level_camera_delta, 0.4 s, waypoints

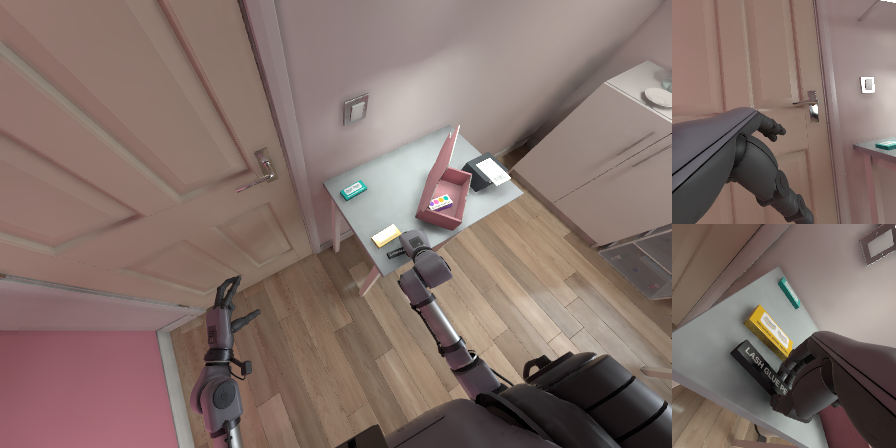R 261 764 271, 30 94 18, -38 -6 92, 17, tips 15 30 124, 22 62 126, 5 62 125, -11 40 63, -27 38 57. L -257 670 89, 29 62 73, 44 59 -67, 96, tips 15 12 123, 26 -105 124, 5 -106 125, -11 -40 66, -27 -38 60. Base. Camera 782, 0 90 43, 100 0 0

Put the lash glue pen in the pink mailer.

R526447509501500498485t501508498i500496498m500495498r500501495l500500497 L500500500t500500500i500500500m500500500r500500500l500500500 B500500500
